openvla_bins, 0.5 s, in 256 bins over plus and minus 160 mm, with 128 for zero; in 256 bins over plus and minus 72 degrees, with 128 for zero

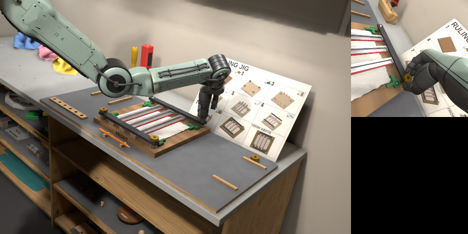R 105 -5 1384, -12 91 41, 10 -40 91, 31, tips 19 31 148, 31 81 150, 8 81 150, -13 48 80. Base. Camera 1406, 12 -90 -42

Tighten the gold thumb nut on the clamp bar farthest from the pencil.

127 129 128 126 145 136 52 128 129 128 128 124 128 128 126 128 128 128 128 128 128 128
